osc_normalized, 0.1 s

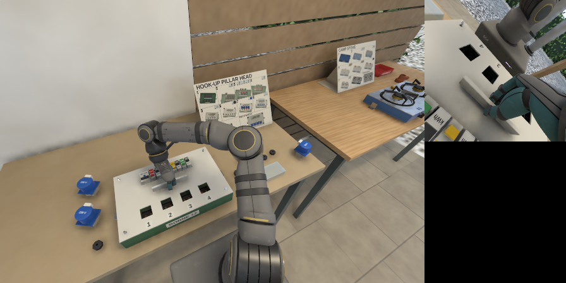R 415 106 77, 13 0 -99, -99 -1 -13, 3, tips 12 28 106, 18 44 105, 3 44 104. Base. Camera 14 124 662, 64 -30 -70, -43 -90 0

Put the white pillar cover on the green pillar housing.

[-0.003, 0.001, -0.003, 0.000, 0.000, 0.000, 1.00, 0.000, 0.000, 0.000, 0.000, 0.000, 0.000, 0.000, 0.000, 0.000, 0.000, 0.000, 0.000]
